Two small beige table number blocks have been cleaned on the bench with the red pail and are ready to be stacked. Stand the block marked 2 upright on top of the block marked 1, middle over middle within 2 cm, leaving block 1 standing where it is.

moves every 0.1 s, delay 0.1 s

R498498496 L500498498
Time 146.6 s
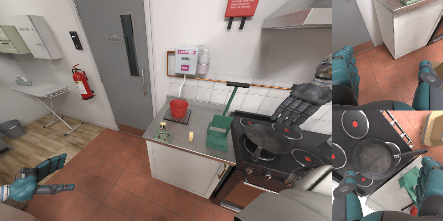C535 R674595364500600500410500457156t500404681i543593684m514593684r486593684l457593684e631532292 L359664320555553564571510431156t500597680i543407683m514407683r486407683l457407683e381602225

R495502497t500506500i500494500m500494500r500494500l500494500
R491508498501501501500t500511500i500489500m500489500r500489500l500489500
R483520501501502502500t500511500i500489500m500489500r500489500l500489500 L500499499
R473531506501503503500t500510499i500489500m500489500r500489500l500489500
R466538509502504503500t500509499i500489500m500489500r500489500l500489500
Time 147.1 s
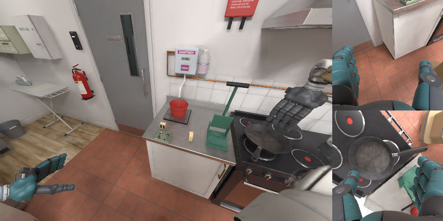C535 R669602366498600501409499459142t500414681i543582684m514582684r486582684l457582684e632533291 L359664321555553564572510431156t500597680i543407683m514407683r486407683l457407683e381602225

R463537510504505503500t500510499i500489499m500489499r500489499l500489499
R459533510505507504500t500510499i500490499m500490499r500490499l500490499
R456528510507508504500t500510500i500491500m500491500r500491500l500491500
R454523512508510504500t500509500i500495500m500495500r500495500l500495500
R452517512509511504500t500504500i500496500m500496500r500496500l500496500
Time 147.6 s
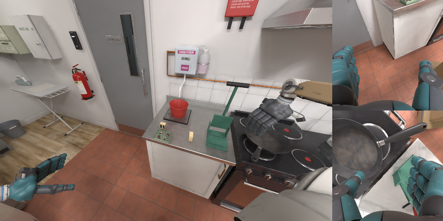C535 R647622373493599509404496471114t500427681i543567684m514567684r486567684l457567684e634538288 L359664320555553564572510431156t500597680i543407683m514407683r486407683l457407683e381602225

R448510513510512504500t500504500i500498500m500498500r500498500l500498500
R447503512510512504500t500502500
R445499509509512504500t500508500i500496500m500496500r500496500l500496500
R445497504508510504500t500501500i500499500m500499500r500499500l500499500
R445498499507508504500t500505500i500498500m500498500r500498500l500498500
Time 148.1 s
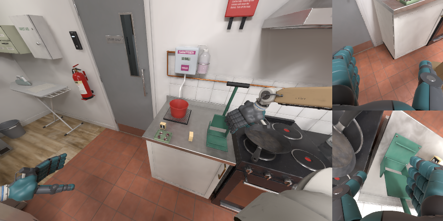C535 R619628381492596527400493493104t500433681i543563683m514563683r486563683l457563683e634531287 L359664321555553564572510431156t500597680i543407683m514407683r486407683l457407683e381602225

R446501495505506504500t500499500i500502500m500502500r500502500l500502500
R447506495504504503500
R448512501506503501500
R449514508508504500500
R448512513509505501500
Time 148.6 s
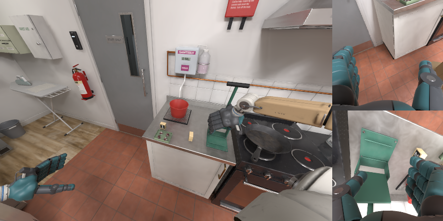C535 R590633382492593537401490503105t500433681i543564684m514564684r486564684l457564684e636548287 L359664321555553564572510431156t500597680i543407683m514407683r486407683l457407683e381603225

R446510514510505502500
R446509512510505502500
R450508509509505503500
R457509505509504504500
R469509501508502503500
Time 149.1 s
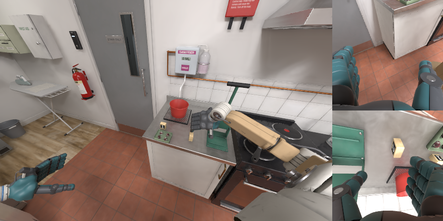C535 R562638390492585553402485511105t500433681i543564683m514564683r486564683l457564683e619592290 L360664320555553564572510431156t500597680i543407683m514407683r486407683l457407683e382603224

R481508498506500502500
R492506498
hold
R501499499501500501500
hold
